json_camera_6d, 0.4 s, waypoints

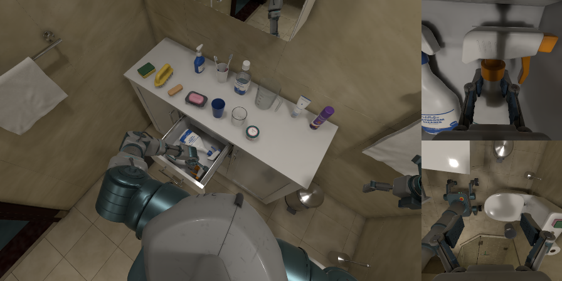R 545 179 632, 0 41 91, 90 40 -18, 96. L -105 156 1212, -1 40 92, -57 75 -33, 30. Camera 1821, 0 -41 -91
{"right": {"position": [0.545, 0.179, 0.632], "rotation": [0.437, -0.820, 0.370, 0.899, 0.398, -0.180], "gripper": 0.096}, "left": {"position": [-0.105, 0.156, 1.212], "rotation": [0.821, 0.526, -0.223, -0.572, 0.751, -0.330], "gripper": 0.030}}

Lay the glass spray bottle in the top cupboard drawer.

{"right": {"position": [0.545, 0.179, 0.632], "rotation": [0.437, -0.820, 0.370, 0.899, 0.398, -0.181], "gripper": 0.096}, "left": {"position": [-0.105, 0.164, 1.229], "rotation": [0.822, 0.525, -0.222, -0.570, 0.752, -0.330], "gripper": 0.000}}
